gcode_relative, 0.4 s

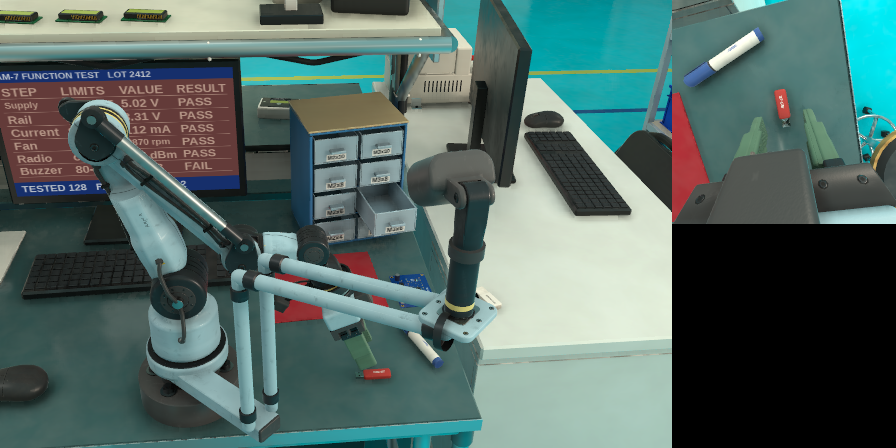R 195 -190 63, 27 -27 -93, -72 -70 -1, 46. Camera -515 -693 827, 67 53 -52, 63 -78 2

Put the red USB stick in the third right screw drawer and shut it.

G91 G1 X6.2 Y-5.0 Z-14.1 A-0.3 B0.3 C0.3 S42.5
